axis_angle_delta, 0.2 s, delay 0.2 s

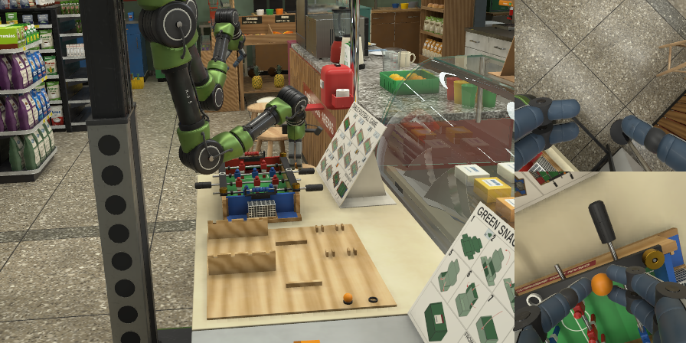R 452 46 944, 1 -1 -100, -28 -96 1, 13, tips 0 -16 145, 12 15 146, -12 14 146. L 266 706 1168, -22 26 -94, 76 65 0, 36, tips 0 27 129, 12 -26 130, -12 -26 131. Base. Camera 190 -1918 1559, 6 95 -31, 100 -8 -4

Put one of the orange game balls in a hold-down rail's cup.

right position: -1.2 10.2 -1.4; rotation: 0.03 0.01 1.00 13.9; gripper: 0.1; thumb: 0.0 0.7 -0.2; index: 0.0 -0.7 -0.2; middle: 0.0 -0.5 -0.2
left position: 0.0 0.0 0.0; gripper: 3.6; thumb: 0.0 0.0 0.0; index: 0.0 0.0 0.0; middle: 0.0 0.0 -0.1
base: 0.0 0.0 0.0
